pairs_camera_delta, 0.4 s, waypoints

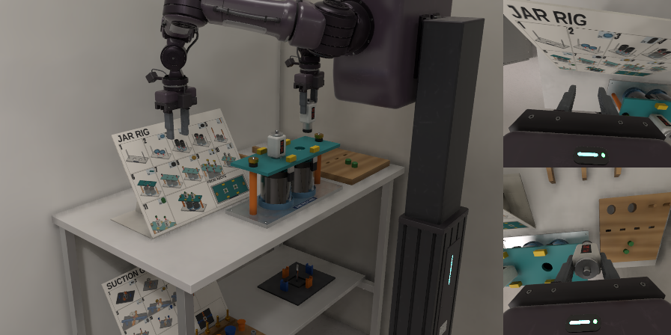R 188 -196 1836, 0 94 33, 65 -25 72, 46. L -202 -95 1510, 0 94 34, 65 -26 72, 42. Base. Camera 653, 0 -94 -33

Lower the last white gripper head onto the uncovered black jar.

R: position x=-37 y=+31 z=-141 rotation rx=-0.2 ry=+0.0 rz=-0.1 grip=-14 | L: position x=-1 y=+2 z=-1 rotation rx=+0.0 ry=+0.0 rz=+0.1 | base forward=+0 left=+0 turn_left=+0.0
